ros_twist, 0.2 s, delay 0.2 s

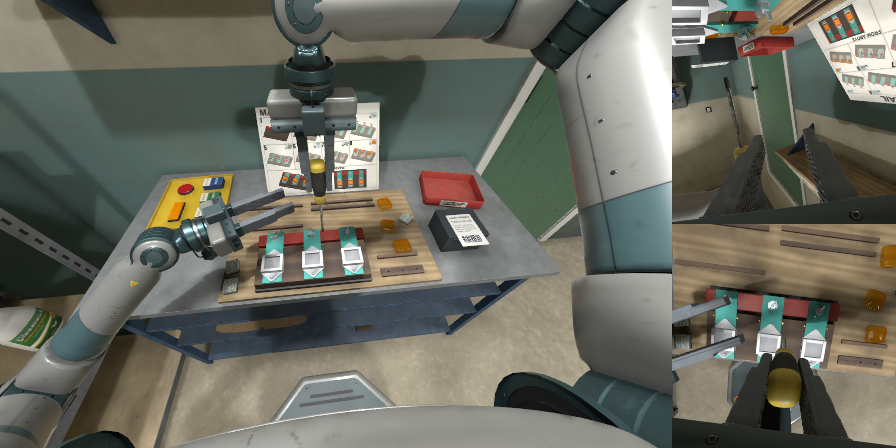R 492 -13 285, -1 0 -100, -3 -100 0, 29. L 524 71 215, 42 -91 0, 91 42 0, 45. Base. Camera 133 -7 573, 65 -7 -76, -11 -99 0

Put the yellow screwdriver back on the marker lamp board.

right_twist: {linear: {x: 0.035, y: 0.034, z: -0.104}, angular: {x: 0.06, y: 0.02, z: 0.19}}
right_gripper: {position: 0.020}
left_twist: {linear: {x: 0.000, y: 0.002, z: 0.000}, angular: {x: 0.00, y: 0.00, z: 0.00}}
left_gripper: {position: 0.045}
cmd_vel: {linear: {x: 0.000, y: 0.000}, angular: {z: 0.00}}
